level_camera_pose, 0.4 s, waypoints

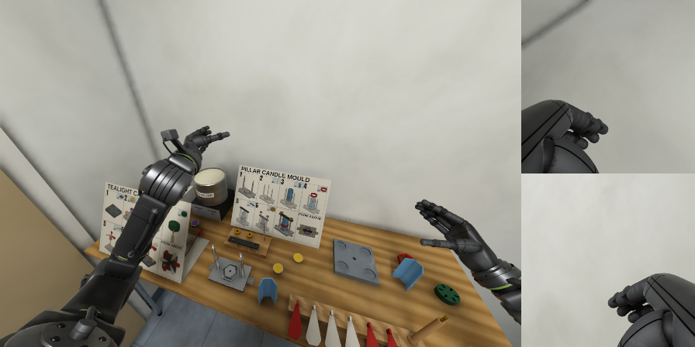R 371 304 269, -89 -10 45, 45 -35 82, 81, tips 13 -10 103, 18 89 104, 3 90 105, -11 90 102, -24 88 86. L -122 161 458, 70 -17 70, 69 -11 -72, 81, tips 13 10 103, 18 -89 104, 3 -89 105, -11 -90 102, -24 -88 86. Base. Head 23 33. Camera 684, 0 54 84, 100 0 0
R593576317411490545545465582081t500500500i500500500m500500500r500500500l500500500 L469540364570483570569489428081t500500500i500500500m500500500r500500500l500500500 B500500500 E500500

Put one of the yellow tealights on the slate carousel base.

R593576317411490545545464582081 L469540364570483570569489429081 B541514550
